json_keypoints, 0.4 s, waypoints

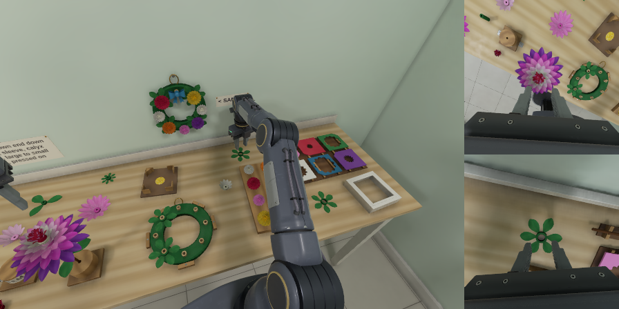R 649 -406 63, 0 0 -100, 8 -100 0, 36. L 447 267 343, 0 0 -100, 20 -98 0, 36. Base. Camera 45 -38 722, 62 -33 -72, -47 -88 0
{"right": {"points": [648.0, -405.6, 183.2, 646.4, -377.7, 63.2, 650.8, -433.8, 63.2]}, "left": {"points": [447.5, 267.2, 462.9, 452.5, 239.7, 342.9, 441.5, 294.4, 342.9]}, "base": [0.0, 0.0, 0.000]}

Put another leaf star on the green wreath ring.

{"right": {"points": [649.9, -404.9, 138.3, 647.0, -376.4, 18.4, 651.8, -432.4, 18.2]}, "left": {"points": [447.4, 267.3, 462.9, 452.5, 239.7, 343.0, 441.4, 294.4, 342.9]}}
